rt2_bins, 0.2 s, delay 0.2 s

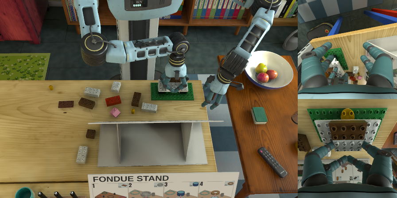R 388 55 73, 20 -3 -98, 20 98 2, 56, tips 18 -34 130, 19 38 131, -19 5 124, -19 -5 124. L 466 182 81, -8 -19 -98, 92 -40 0, 72, tips 19 44 131, 19 -44 131, -19 -44 131, -19 43 131. Base. Camera 1024 -238 1001, -54 16 -83, 23 97 4

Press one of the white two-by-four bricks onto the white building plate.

0 128 128 130 128 128 128 128 128 111 132 128 155 135 128 137 132 128 119 132 122 127 160 128 128 128 90 128 128 128 128 128 128 128 128 128 128 128 128 128 128 128
